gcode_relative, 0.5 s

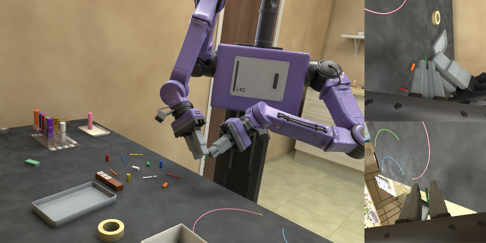R 464 -164 129, 44 52 -73, -36 -64 -67, 18. L 442 -131 128, 60 -64 -49, 9 -55 83, 3. Camera 1291 -124 445, -96 -12 -27, -15 98 10

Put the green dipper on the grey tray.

T1 G91 G1 X2.9 Y1.9 Z-3.8
T2 G91 G1 X0.0 Y0.0 Z0.0 A0.0 B0.0 C0.0 S0.0
